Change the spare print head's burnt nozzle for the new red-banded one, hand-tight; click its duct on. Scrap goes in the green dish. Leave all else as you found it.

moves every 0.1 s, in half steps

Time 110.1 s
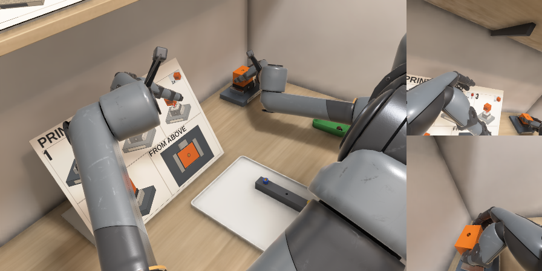C539 R523654519436555553564500577050t518510624i526576624m506576624r486543556e605627418 L464597408539556573587505450096t517513622i529394623m506393625r482393621e489601280

R496494503
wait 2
R496498503t502520498i499490499m500491498
Rt501500500i500499500m500499500
R496500503t500499500i500501500m500501500
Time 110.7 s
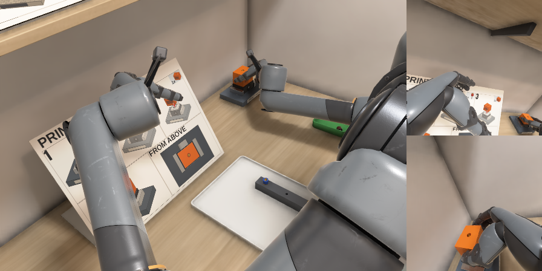C539 R523654519437556553564500577051t518509624i526576625m506576624r486543556e605627418 L464597408539556573587505450096t517513622i529394623m506393625r482393621e489601280

Rt500499500i500502500m500502500
Rt500499500i500502500m500502500
Rt500499500i500503500m500503500
Rt500495500i501508500m500508500r500499504
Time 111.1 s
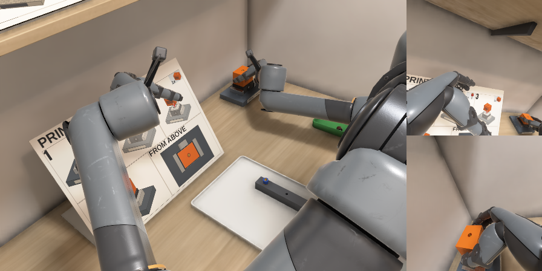C539 R522654520436556553564500577056t518506624i526579624m506579624r486543556e605627418 L464597408539556573587505450096t517513622i529394623m506393625r482393621e489601280

R503496499t500492499i501513500m500514500r500497506
R515486487t499488500i501515501m500517501r500498507
R530472475t499489499i501515500m500516500r500499506
R547454463t499493500m500510500r500500505
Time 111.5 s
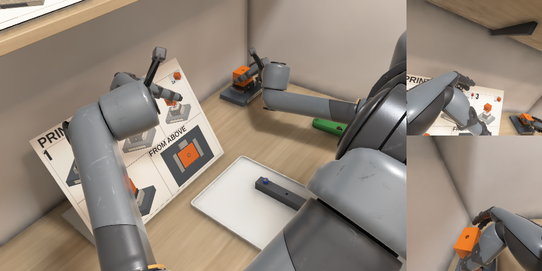C539 R525651517436556553564500577086t517494623i528597625m506597625r487540563e608628415 L464597408539556573587505450096t517513622i529394623m506393625r482393621e489601279

R557438457t500497500e556508463
R561432454i500502500e558504464
R556434459e551502465
R543448468e537500471
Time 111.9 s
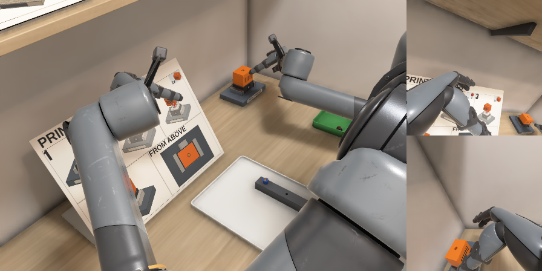C539 R537637507436556553564500577094t517491623i529602625m506602625r487540566e620629407 L464597408539556573587505450096t517513622i529394623m506393625r482393621e489601280

R529466477e525500481
R516484490
R505496498
hold
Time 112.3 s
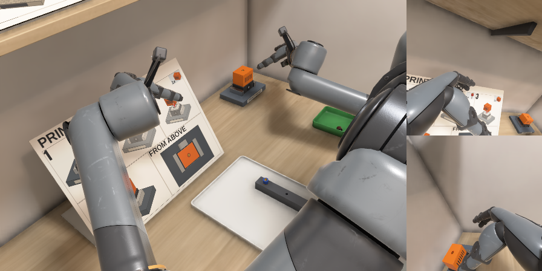C539 R542633504436556553564500577094t517491623i529602625m506602625r487540566e623629405 L464597408539556573587505450096t517513622i529394623m506393625r482393621e489601280

R500500500
hold
hold
hold
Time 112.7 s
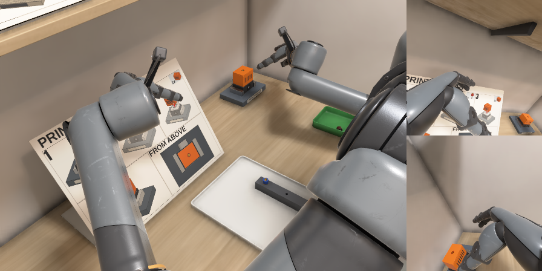C539 R542633504436556553564500577094t517491623i529602625m506602625r487540566e623629405 L464597408539556573587505450096t517513622i529394623m506393625r482393621e489601280

hold
hold
hold
hold
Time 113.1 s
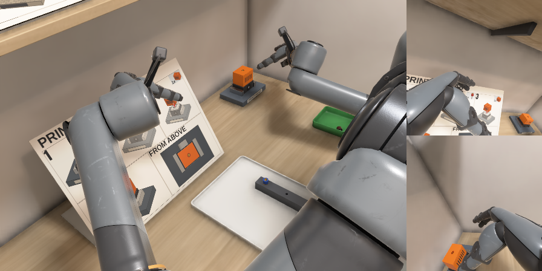C539 R542633504436556553564500577094t517491623i529602625m506602624r487540566e623629405 L464597408539556573587505450096t517513622i529394623m506393625r482393621e489601280

done
